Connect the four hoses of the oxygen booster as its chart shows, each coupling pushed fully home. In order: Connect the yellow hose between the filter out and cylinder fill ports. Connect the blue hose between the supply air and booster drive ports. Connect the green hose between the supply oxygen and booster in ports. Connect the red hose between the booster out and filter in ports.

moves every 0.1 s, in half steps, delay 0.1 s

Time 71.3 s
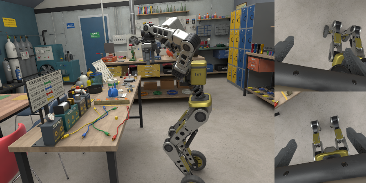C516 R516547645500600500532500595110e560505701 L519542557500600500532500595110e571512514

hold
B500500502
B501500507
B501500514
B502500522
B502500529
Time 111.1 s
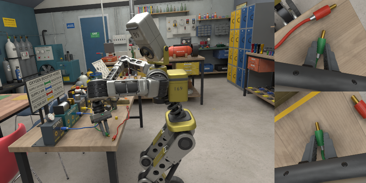C516 R447629594515593535592500461015e471545631 L447629491523593471422500437015e454551443

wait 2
R499492497500496500500 L498490504500506500500
R497480492500490500500 L495478506500512500500
R492462483502482501500 L489460510499522502500
R487448476501476503500 L482446510499530502500
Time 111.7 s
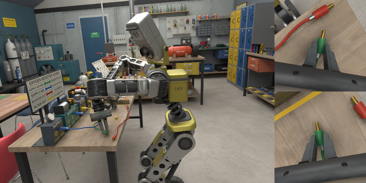C516 R447625592512593536595500468015e471543630 L446625492520593469417499445015e454549444

R481440469501472503500 L479438503499536502500
R479440464499472502500 L475440497499538502500
R476452461499470502500 L473456492499538502500
R474468460501470503500e486478467 L472472489499538502500
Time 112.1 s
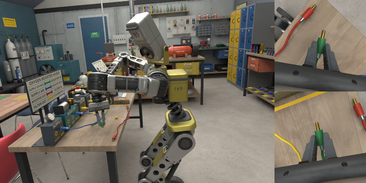C516 R442613585502593537599502488015e470537626 L441613492510593464405498469015e455542445

R474482462501470503500e485484467 L474484490499538502500
R474490462498470504500e486490472 L474490490499538502500
R475494462498468504500 L475492488499538502500
R475494462499468502500 L475494488501538503500
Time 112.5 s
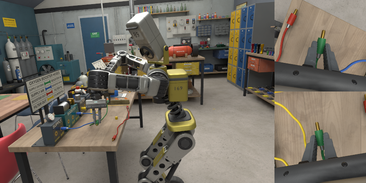C516 R437610577492593537599504511015e467534619 L435610489498593462400497497015e456541443

R476494461499468502500 L476494489501538503500
R476492461498470504500 L476492491501538503500
R474492462498470504500 L476492491501538503500
R475492462498468504500 L476492491501538503500e514494480
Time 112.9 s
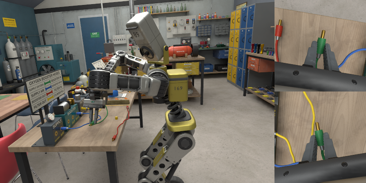C516 R432609569482593533594506533015e465534614 L430609487486593465403495525015e458540440

R475492462498468504500 L475494488501538503500e515492481
R474492462498470504500 L475492488501538503500
R473494459499470502500 L474494490501538503500
R473498457499468502500 L471496491501538503500
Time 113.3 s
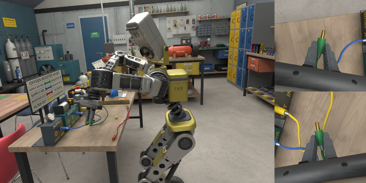C516 R426607560473592528584508554015e463534610 L424608485475592471414493551015e462539435

R470500451497468501500 L469500490501538503500
R466504445497470503500 L465502490502538501500
R465506442497470503500 L463504490502538501500
R463506441498470504500 L461504489502538501500
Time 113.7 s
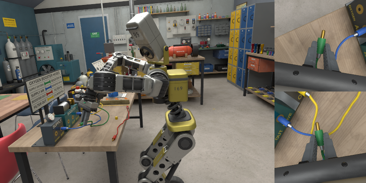C516 R419608549467592519569510571015e460536604 L417608483467592480432491572015e465541430

R463506441499468502500 L461504489501538503500
R464508439497468501500 L462504491502538501500
R463508441497470503500 L462504491502538501500
R463506441497470503500 L462504491502538501500
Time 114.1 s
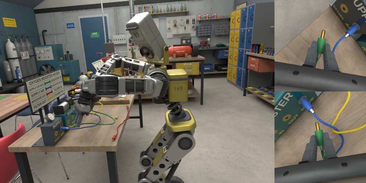C516 R412609538463592511553511584015e458539598 L410609481463592490451490587015e467543427

R463506441497468501500 L461504489502540501500
R463508441497468501500 L461504489502540501500e510506487
R465510442497470501500 L462508491504538502500e506506492
R468514446497470501500 L464514492502538501500
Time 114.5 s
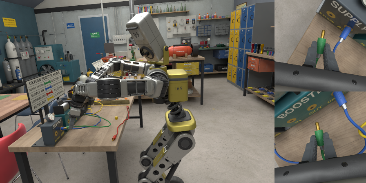C516 R405611526461592501533513594015e456544590 L402610479461592502478489597015e469545424

R471520452497470503500 L468524492502536501500
R476524461497472503500 L475530493502534501500
R483522475497480501500 L483528494502526501500
R490516484498488499500 L488520497502518501500
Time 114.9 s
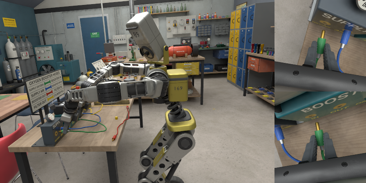C516 R399616516461592490511516598015e455551583 L395616477463592514505487599015e469550423

R494508493
R499502497500498500500
hold
L500500500
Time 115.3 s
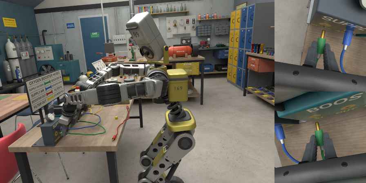C516 R398617515461592489509516598015e455552582 L394617477463592516509486599015e469551423

hold
R496500500 L495500502
R488498501 L490500502
R484500501499500497500 L486500502
R484500501 L484500501
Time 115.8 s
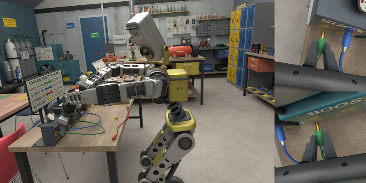C516 R396617515462592489509516598015e455552581 L393617477464592516509486599015e468551424

R482500501500500500500 L481500502
R479498502 L479500502
R477500503 L477498503
R472498505500502504500 L471498502500500504500
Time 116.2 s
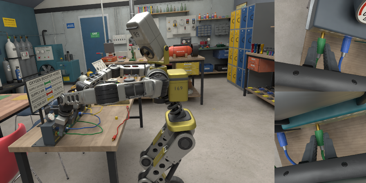C516 R393617515463592489509516598015e455554579 L390617477465592516508487599015e465551426

R463498505 L463498503499500506500
R461498504500500509500 L462496502500500509500
R455498506 L454496503
R449498505499502513500 L449496505503498512500
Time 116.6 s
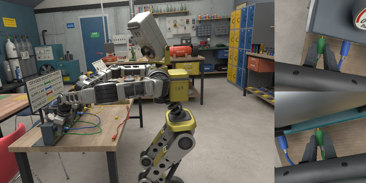C516 R392617515463592490509515599015e455555576 L388617477465593515509487599015e464552429

R449496505 L452496504
L454496503
hold
hold
R481498502497500507500 L479498502503500508500
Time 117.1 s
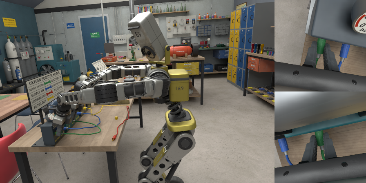C516 R391617515463592490510514598015e455556575 L387617477465593515508487599015e463552429

R502500501497498503500 L500498500502500505500
R506500501 L504500500
L504498502501500503500
L502498501
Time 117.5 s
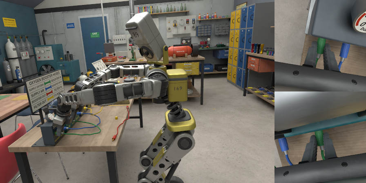C516 R391617515462592488508516598015e454554579 L387617477464592516509487599015e464552427

hold
R503500499501500498515 L503498499500500500515
R502500501 L500498500
R499498502500502500500 L499498502
R501486503500504500500 L502486501500498500500
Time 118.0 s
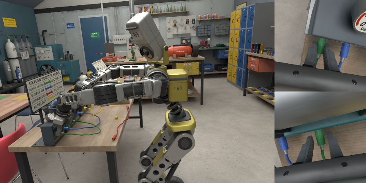C516 R391617515462592489508516598030e455555578 L387617477464592516509487599015e464552427

R508472502500508500500 L509470500500492500500
R524456509500516500500 L525452498500484500500e516466490
R537452519502522501500 L538452500498478499500e519466487
R553464538503526499500e507446538 L549464503498472499500e520474485
